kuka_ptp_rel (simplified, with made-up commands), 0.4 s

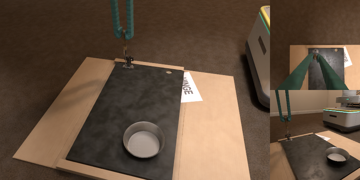R joints -6 52 95 0 33 103, 959 101 234, 0 0 -100, -99 12 0, 22. Torso joints 33. Camera 691 913 681, 19 -70 -69, -97 -24 -2

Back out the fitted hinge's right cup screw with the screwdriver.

PTP_REL {A1 0.55, A2 0.38, A3 -0.31, A4 0.87, A5 -0.29, A6 34.57}
GRIP(13.1)
